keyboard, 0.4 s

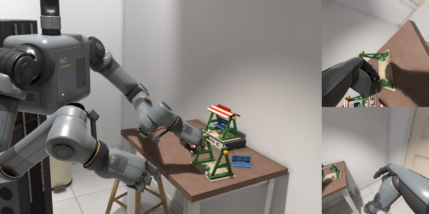R -36 387 664, 21 77 61, 95 0 -32, 50, tips 17 1 124, 28 92 125, 6 44 75, -13 40 67. L 152 498 1088, 24 78 58, -91 -2 41, 10, tips 16 -31 124, 24 -58 125, 6 -57 124, -13 -42 58. Base. Camera 579, 1 29 96, 100 -5 0

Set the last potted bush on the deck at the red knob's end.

L> d21 f26 w2 k1 e1 x10
